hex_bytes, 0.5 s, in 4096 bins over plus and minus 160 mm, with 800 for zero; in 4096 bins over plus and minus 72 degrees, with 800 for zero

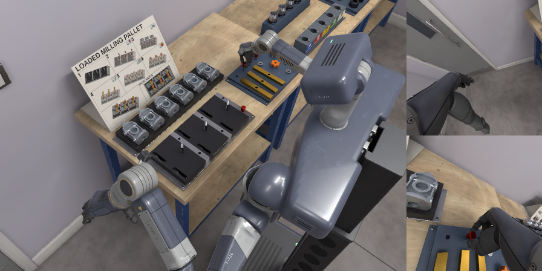R 224 1170 1260, 0 100 0, -43 0 90, 6, tips 15 30 124, 17 58 126, 6 44 68, -10 40 60, -21 40 54. L -211 943 414, 7 99 -13, 97 -10 -24, 96, tips 15 12 123, 21 -106 124, 4 -106 125, -13 -107 122, -28 -104 102. Base. Camera 1215, 3 81 59, 100 -3 0

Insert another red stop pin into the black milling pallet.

B6156C6027FC7FE6F6FFF8008008008008008008018017D580280D7DE7F98087E2800800800800800800000800800800800800800800800800800800800800800800800800800
